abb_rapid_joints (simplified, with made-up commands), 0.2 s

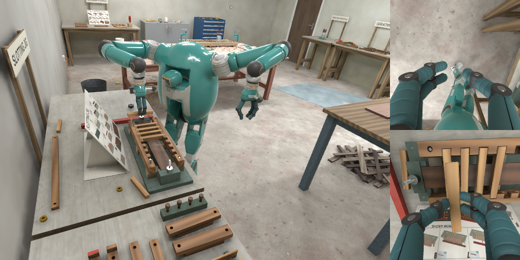R joints 100 39 -77 95 97 -86 25, 445 -23 175, 1 2 -100, 63 78 2, 13, tips 0 -16 145, 12 14 146, -12 15 146. L joints 77 126 -73 126 -70 79 -23, 259 469 213, 0 0 -100, 76 -65 0, 25, tips 0 22 146, 12 -21 147, -12 -21 146. Torso joints 483. Base. Camera 1314 659 721, -79 -34 -51, -43 90 8
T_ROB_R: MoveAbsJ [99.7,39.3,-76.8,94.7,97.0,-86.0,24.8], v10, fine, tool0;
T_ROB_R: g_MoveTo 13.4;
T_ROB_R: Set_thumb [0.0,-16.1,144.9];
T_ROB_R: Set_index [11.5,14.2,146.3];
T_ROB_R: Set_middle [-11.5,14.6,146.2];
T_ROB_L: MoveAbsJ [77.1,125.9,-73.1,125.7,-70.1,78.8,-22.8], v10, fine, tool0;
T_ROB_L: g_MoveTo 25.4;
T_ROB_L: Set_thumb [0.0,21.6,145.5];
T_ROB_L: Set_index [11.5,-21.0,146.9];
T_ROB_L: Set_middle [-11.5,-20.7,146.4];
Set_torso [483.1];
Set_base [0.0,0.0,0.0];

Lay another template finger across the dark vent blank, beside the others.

T_ROB_R: MoveAbsJ [100.6,29.9,-78.1,82.7,96.1,-84.8,22.6], v300, fine, tool0;
T_ROB_R: g_MoveTo 0.4;
T_ROB_R: Set_thumb [0.0,-0.9,138.5];
T_ROB_R: Set_index [11.5,2.4,141.5];
T_ROB_R: Set_middle [-11.5,3.6,142.2];
T_ROB_L: MoveAbsJ [77.0,125.7,-73.2,125.6,-70.1,78.7,-22.7], v10, fine, tool0;
T_ROB_L: g_MoveTo 25.3;
T_ROB_L: Set_thumb [0.0,21.5,145.1];
T_ROB_L: Set_index [11.5,-20.9,147.0];
T_ROB_L: Set_middle [-11.5,-20.3,146.3];
Set_base [-0.2,-0.1,0.0];
